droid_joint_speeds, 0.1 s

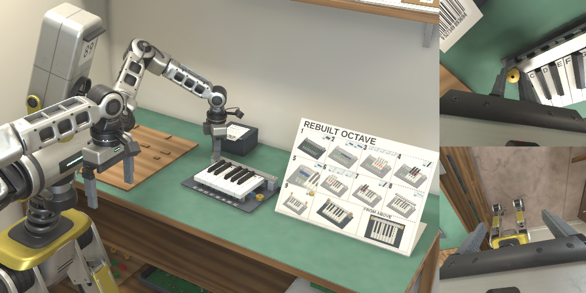R joints 139 35 -99 106 -46 98 -109, 322 -113 341, 0 0 -100, 0 -100 0, 110. L joints 45 125 -81 100 111 -59 14, 152 616 63, -1 0 -100, 68 -73 -1, 23. Torso joints 410. Base. Camera 1097 -967 1033, -45 77 -46, 86 52 2

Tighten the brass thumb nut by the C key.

[0.00, 0.00, 0.00, 0.01, 0.00, 0.00, 0.00, 0.00, 0.35, 0.00, -0.16, -0.03, -0.08, -0.13, -2.28, 1.00, 0.000, 0.000, 0.000, 0.00]
